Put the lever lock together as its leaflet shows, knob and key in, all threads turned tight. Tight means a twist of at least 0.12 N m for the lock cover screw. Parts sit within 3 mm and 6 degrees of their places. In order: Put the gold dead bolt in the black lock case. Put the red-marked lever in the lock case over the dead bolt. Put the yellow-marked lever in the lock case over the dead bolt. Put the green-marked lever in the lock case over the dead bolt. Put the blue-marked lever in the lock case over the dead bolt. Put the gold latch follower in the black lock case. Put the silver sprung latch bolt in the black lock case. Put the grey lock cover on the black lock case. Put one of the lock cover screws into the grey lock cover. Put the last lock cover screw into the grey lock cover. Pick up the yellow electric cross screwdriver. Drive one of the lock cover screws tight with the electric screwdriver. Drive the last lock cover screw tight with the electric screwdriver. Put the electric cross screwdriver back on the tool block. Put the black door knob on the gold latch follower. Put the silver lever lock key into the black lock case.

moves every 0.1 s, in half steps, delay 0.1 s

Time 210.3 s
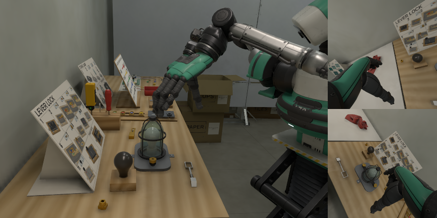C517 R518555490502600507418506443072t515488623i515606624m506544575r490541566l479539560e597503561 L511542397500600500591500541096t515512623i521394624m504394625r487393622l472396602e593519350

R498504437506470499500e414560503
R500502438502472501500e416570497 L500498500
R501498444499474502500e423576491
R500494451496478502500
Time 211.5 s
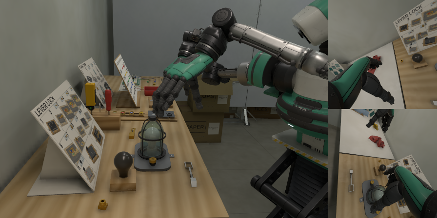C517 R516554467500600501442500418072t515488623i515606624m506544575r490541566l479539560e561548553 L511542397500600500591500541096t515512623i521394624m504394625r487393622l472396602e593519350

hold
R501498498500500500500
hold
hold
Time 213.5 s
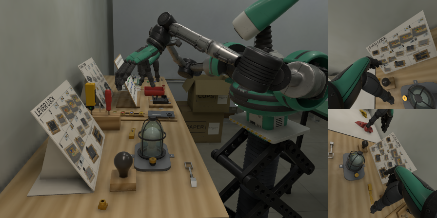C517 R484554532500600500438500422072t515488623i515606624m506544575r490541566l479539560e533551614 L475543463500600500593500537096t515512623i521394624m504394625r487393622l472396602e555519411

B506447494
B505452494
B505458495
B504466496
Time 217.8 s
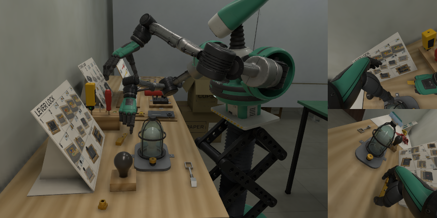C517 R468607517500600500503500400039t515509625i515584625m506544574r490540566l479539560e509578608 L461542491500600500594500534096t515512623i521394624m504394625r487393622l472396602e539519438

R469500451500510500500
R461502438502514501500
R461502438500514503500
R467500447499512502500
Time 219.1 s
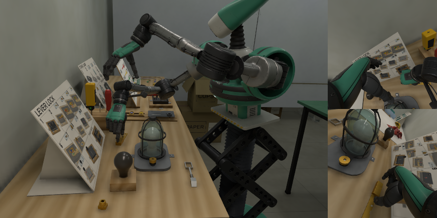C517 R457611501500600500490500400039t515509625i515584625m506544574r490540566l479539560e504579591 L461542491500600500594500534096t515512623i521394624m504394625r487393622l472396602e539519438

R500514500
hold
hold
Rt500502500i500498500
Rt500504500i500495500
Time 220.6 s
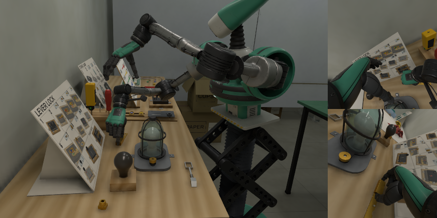C517 R457614501500600500490500400026t515518625i515575626m506544574r490540565l478539559e505580591 L461542491500600500594500534096t515512623i521394624m504394625r487393622l472396602e539519438

R502494501t502521495i503478494m500500497r500500497l501501497
R503472510t501522495i502478495m500500497r500500497l501500498
R506448519500502500500m500500497l500500498
R507450532501514498500m500500497r500500497l500500498
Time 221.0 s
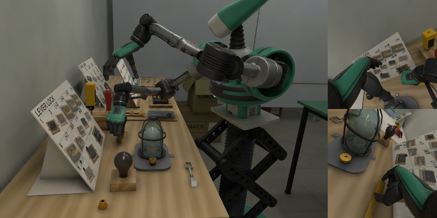C517 R457609502500600500490500401025t515518624i515573625m506544569r491540561l479539555e504578593 L461543491500600500594500534096t515512623i521394624m504394625r487393622l472396602e539519438

R509464543503524495500
R514476556505532493500t502522495m500500497r500500497l500501498
R517478566505536493500
R516478573505538493500m500500497r499501498l500501498
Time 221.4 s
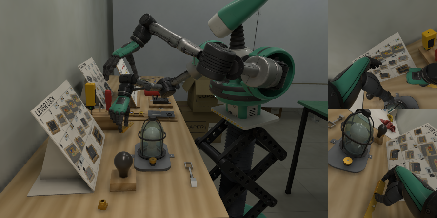C517 R460603514503600502468503405025t515518624i514573625m506544566r491540558l479540553e507578604 L461543491500600500594500534096t515512623i521394624m504394625r487393622l472396602e539519438

R517476576505538493500
R519476577506538495500
R517476579507540493500t501522495i504478494m500501498r500501499l500501499
R517478579506540492500
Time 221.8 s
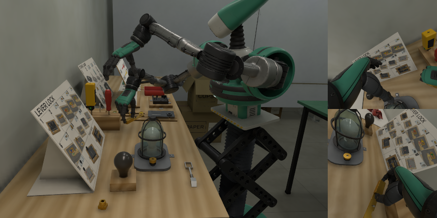C517 R463599528507600504446507416025t515518624i514573625m506544564r490541557l478541552e511576614 L461543491500600500594500534096t515512623i521394624m504394625r487393622l472396602e539519438

R517478579506538492500
R519478580506538492500r500502499
R519476580506538495500
R519476580506538495500
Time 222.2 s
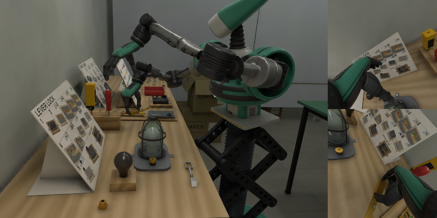C517 R468594547514599505423513438026t515518624i516573625m506545562r490543556l478542551e519568631 L461543491500600500594500534096t515512623i521394624m504394625r487393622l472396602e539519438

R518478582506538492500
R516478580506538492500
R516476580506540492500
R518476582506540492500e546450543
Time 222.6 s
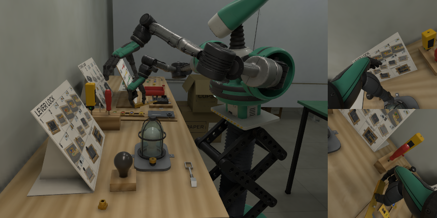C517 R471589564519598503409519463026t515518624i516573625m506545562r490543556l478542551e527555643 L461543491500600500594500534096t515512623i521394624m504394625r487393622l472396602e539519438

R519478580506538492500e549498525
R521480581506538492500
R520482583506538492500
R518486582506538495500
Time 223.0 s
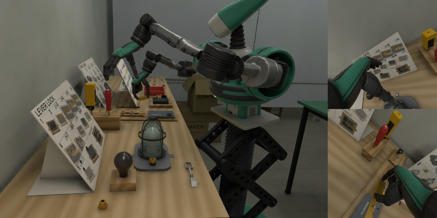C517 R475585578523597501404523487026t515518624i516573625m506545562r490543556l478542551e535558646 L461543491500600500594500534096t515512623i521394624m504394625r487393622l472396602e539519438

R521494581507538497500
R522502582507540500500t503523495e554536497
R522508582506540502500e562520503
R522510582508540503500e563508505
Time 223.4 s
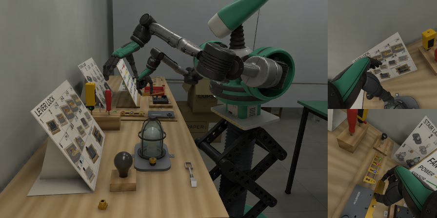C517 R479584595523597497404523515026t515518624i516573625m506545562r490543556l478542551e547568645 L461543491500600500594500534096t515512623i521394624m504394625r487393622l472396602e539519438

R522512582508538503500e562510500
R522512582508538503500e560504501
R522512582507538505500e560502499
R522514582507540505500e555508492
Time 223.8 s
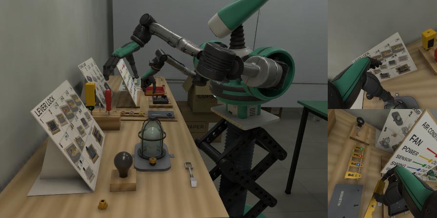C517 R483586612518598496411518542026t516518624i516573625m506545562r490543556l478542551e560570645 L461543491500600500594500534096t515512623i521394624m504394625r487393622l472396602e539519438

R522514582507540505500e549514486
R523514581506540502500e542512486
R523514581506538502500e537510487
R522512580507538505500e534510487
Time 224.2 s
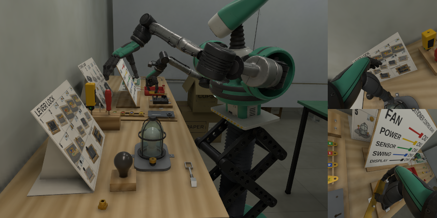C517 R487589629513599495427514567026t516518624i516573625m506545562r490543556l478542551e571572643 L461542491500600500594500534096t515512623i521394624m504394625r487393622l472396602e539519438

R522512580507538505500e531510488
R523512578507540505500e525506489
R523512578507540505500
R523514578507538505500
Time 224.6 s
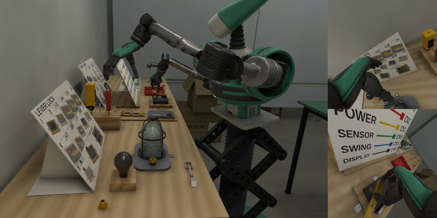C517 R491592648507600496451507587026t516518624i516573625m506545562r490543556l478542551e579575640 L461542491500600500594500534096t515512623i521394624m504394625r487393622l472396602e539519438

R521512577507538505500
R521512574507538505500
R518510567507538505500
R516510556505534503500e499500502
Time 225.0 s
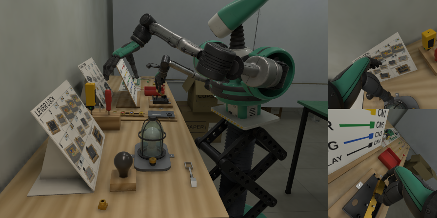C517 R494595662503600498474503596026t516518624i516573625m506545562r490543556l478542551e580576638 L461542491500600500594500534096t515512623i521394624m504394625r487393622l472396602e539519438

R513510544505528503500e499498502
R510516534503516502500e503500500
R507520525502506501500
R505514513
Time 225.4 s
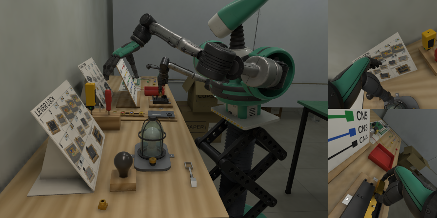C517 R497599672500600500491500600026t516518624i516573625m506545562r490543556l478542551e581576638 L461543491500600500594500534096t515512623i521394624m504394625r487393622l472396602e539520438

R502504504
hold
hold
hold
hold
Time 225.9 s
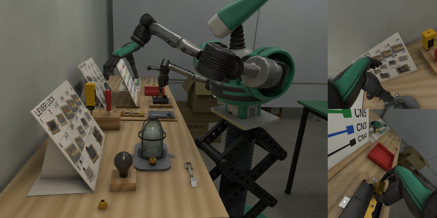C517 R497600672500600500491500600026t516518624i516573625m506545562r490543556l478542551e581576638 L461542491500600500594500534096t515512623i521394624m504394625r487393622l472396602e539519438

R495502497501500496500
R490506493500498493500
R491510496500498493500
R496512499
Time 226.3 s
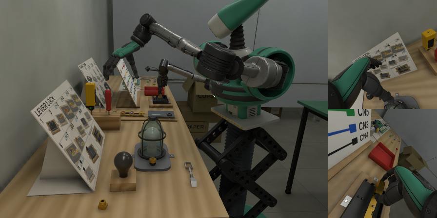C517 R496601672504600501490500599026t516518624i516573625m506545562r490543556l478542551e580576638 L461542491500600500594500534096t515512623i521394624m504394625r487393622l472396602e539519438

R500508500
R501502498
hold
hold
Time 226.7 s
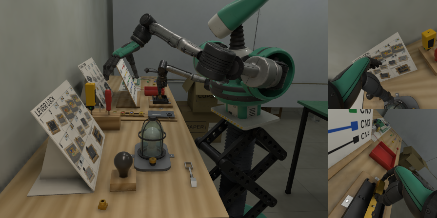C517 R496602671505600501490500599026t516518624i516573625m506545562r490543556l478542551e579576639 L461542491500600500594500534096t515512623i521394624m504394625r487393622l472396602e539519438

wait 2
R502500501497500500500
R503504500
R501508498
R500510500
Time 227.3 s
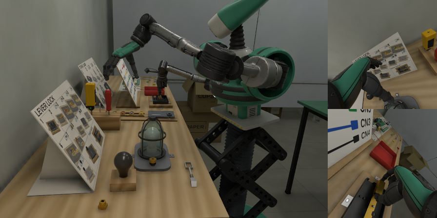C517 R496604671504600499490501599026t516518624i516573625m506545562r490543556l478542551e579576638 L461542491500600500594500534096t515512623i521394624m504394625r487393622l472396602e539519438

R500510500
R501510498
R501508498
R500508500
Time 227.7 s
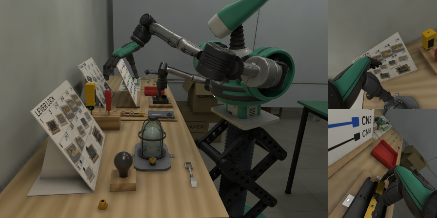C517 R496606671504600499490501599026t516518624i516573625m506545562r490543556l478542551e580577638 L461542491500600500594500534096t515512623i521394624m504394625r487393622l472396602e539519438

R500508500
R500506500
hold
hold
